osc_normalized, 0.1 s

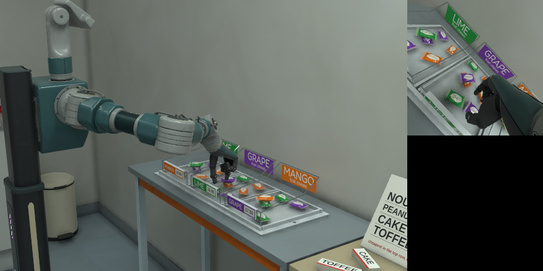R 514 -222 66, -5 -1 -100, 97 24 -5, 27, tips 14 18 124, 15 76 125, 6 43 72, -10 41 63, -21 39 58. Base. Camera -481 -1747 713, 50 82 -26, 85 -52 -1

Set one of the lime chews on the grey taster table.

[-0.001, 0.050, -0.008, 0.156, 0.028, 0.084, 0.42, 0.000, 0.000, 0.000, 0.000, 0.000, 0.000, 0.000, 0.000, 0.000, 0.000, 0.000, 0.008, 0.000, 0.000, 0.000, 0.000, 0.000, 0.000]
